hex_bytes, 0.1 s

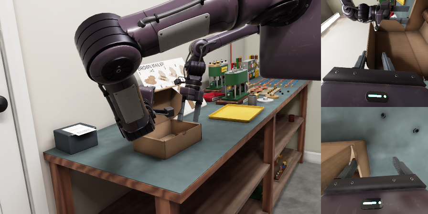R 93 336 1142, -20 96 -22, 62 29 73, 100. L -44 199 977, 19 -8 98, -17 98 11, 42. Base. Camera 397, -1 24 97, 100 6 0

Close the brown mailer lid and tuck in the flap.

80080080080080080017A7E57D877274D81179C8B0800800800
